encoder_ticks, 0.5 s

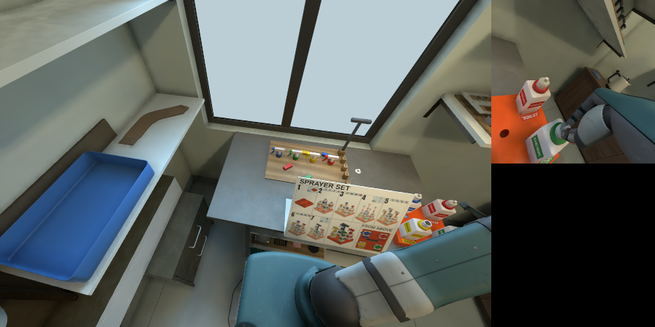R joints 63 47 89 4 1, 385 -591 170, 3 -5 -100, 45 -89 6, 1, tips 15 34 124, 16 56 126, 7 45 63. Torso joints 671. Base. Camera 14 187 855, 60 11 -79, 19 -98 0
2759,2581,3058,2092,2055,1,15,34,124,16,56,126,7,45,63,671,0,0,2048

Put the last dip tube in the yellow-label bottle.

2759,2581,3058,2092,2055,10,15,30,124,15,64,126,7,44,69,671,0,0,2048
